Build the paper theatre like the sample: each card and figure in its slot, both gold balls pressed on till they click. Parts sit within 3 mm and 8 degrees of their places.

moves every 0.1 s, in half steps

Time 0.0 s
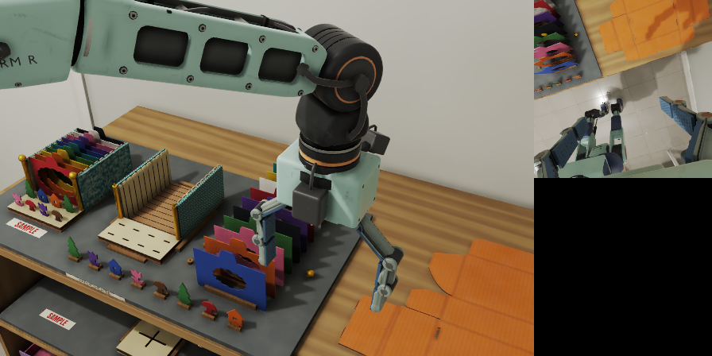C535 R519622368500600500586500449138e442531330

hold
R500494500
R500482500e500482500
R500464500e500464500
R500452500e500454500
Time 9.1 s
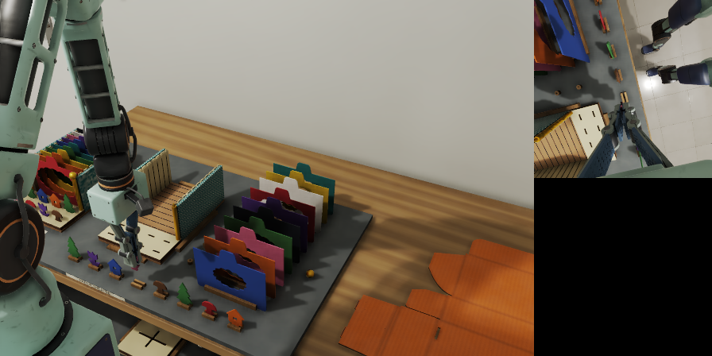C535 R434684449500600501454501411002e437532419

R470466546e500492489
R461480564e493506510
R454492573e486518526
R448500580
R446504584
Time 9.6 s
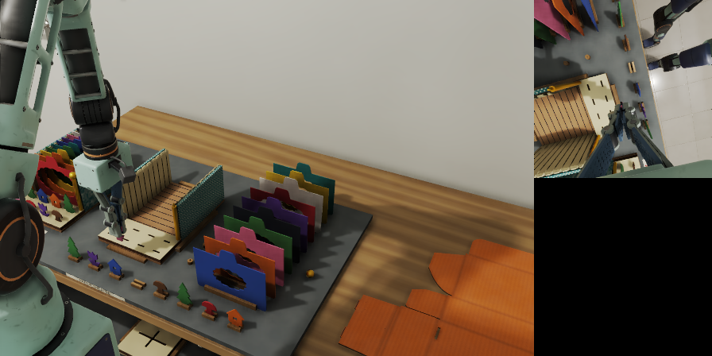C535 R424680465500600499454500411002e434534423

R448506580
R454508573
R466516555
R478526534
R491532515
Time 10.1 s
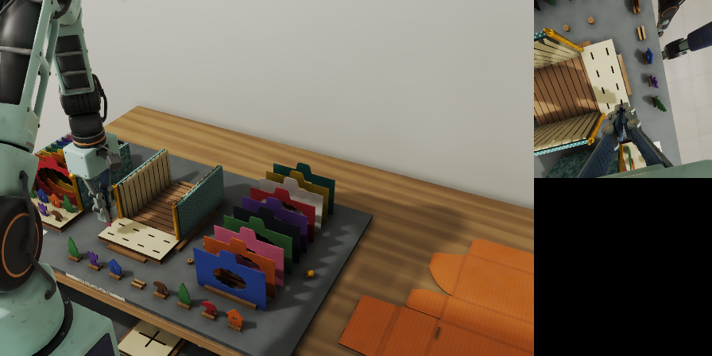C535 R413685482500600500454500411002e428543432

R498530505
R500518500
hold
hold
hold
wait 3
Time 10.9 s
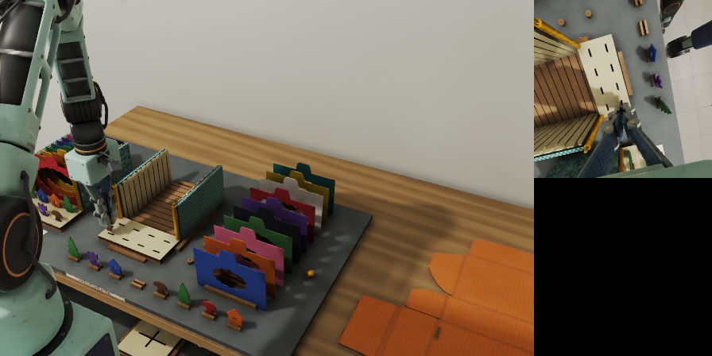C535 R413688482500600500454500411002e427545435

R501506502
R503510501
R503510501
hold
R500506500
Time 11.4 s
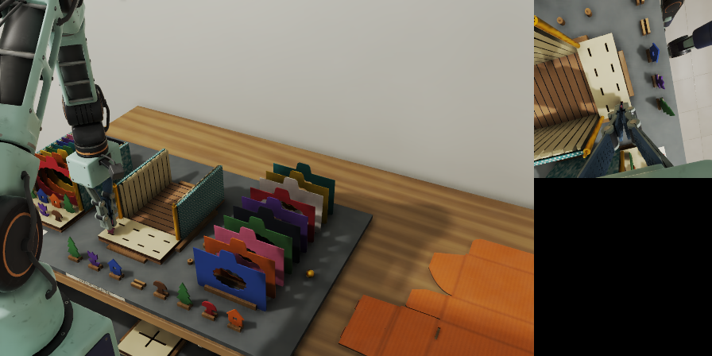C535 R414690483500600500454500411002e427546436

R500512500
R500516500
R500516500
R500510500
hold
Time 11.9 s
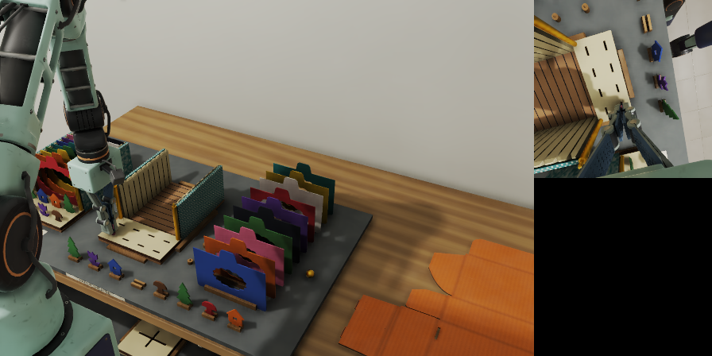C535 R413693483500600500454500411002e427548437

hold
R500502500498500501510
R500502500498500501507
hold
hold
hold
